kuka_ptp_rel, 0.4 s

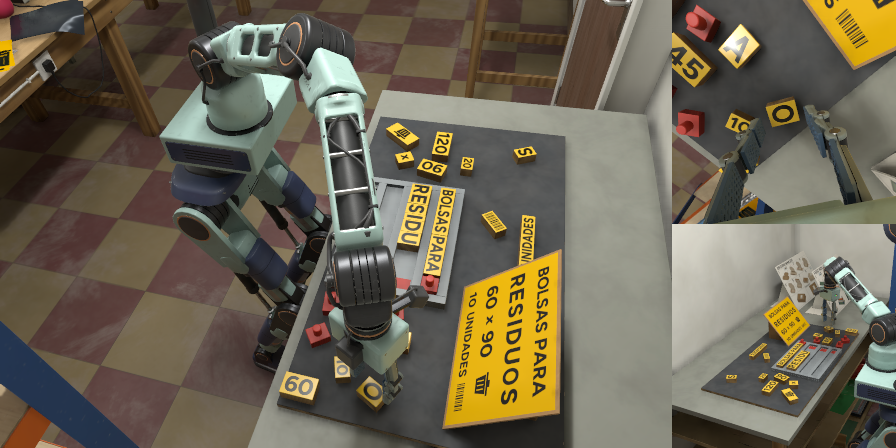R joints 31 63 -41 60 39 70 49, 452 -493 85, 1 0 -100, 89 -46 0, 56. Torso joints 364. Base. Camera 558 -835 869, -24 61 -75, 96 28 -8

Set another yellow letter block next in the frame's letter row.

PTP_REL {A1 0.03, A2 2.11, A3 0.99, A4 1.04, A5 0.57, A6 -3.33, A7 -0.37}
